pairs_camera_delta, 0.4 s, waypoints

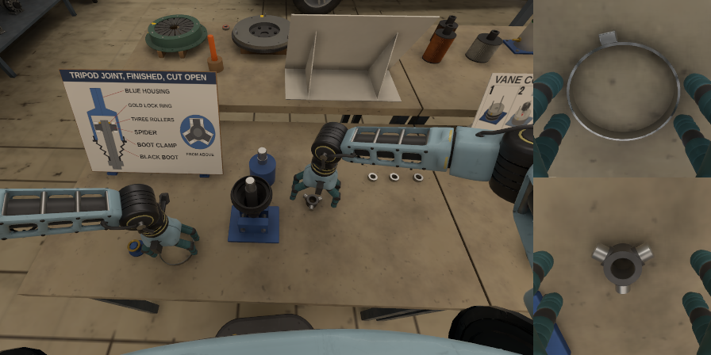R 135 49 704, 0 55 83, 98 17 -11, 100, tips 19 -58 131, 19 58 131, -19 58 131, -19 -58 131. L -242 179 647, 0 56 83, 100 -5 3, 88, tips 19 53 132, 19 -51 132, -19 -51 132, -19 51 132. Base. Head -4 56. Camera 661, 0 -56 -83

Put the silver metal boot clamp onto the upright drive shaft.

R: position x=+0 y=+0 z=+0 middle middle_x=+0 middle_y=+0 middle_z=+0 ring ring_x=+0 ring_y=-1 ring_z=-1 | L: position x=+1 y=+7 z=+10 rotation rx=+0.2 ry=+0.0 rz=-0.1 grip=+7 thumb thumb_x=+0 thumb_y=+3 thumb_z=-1 index index_x=+0 index_y=-4 index_z=-1 middle middle_x=+0 middle_y=-5 middle_z=-2 ring ring_x=+0 ring_y=+4 ring_z=-1 | base forward=+0 left=+0 turn_left=+0.0
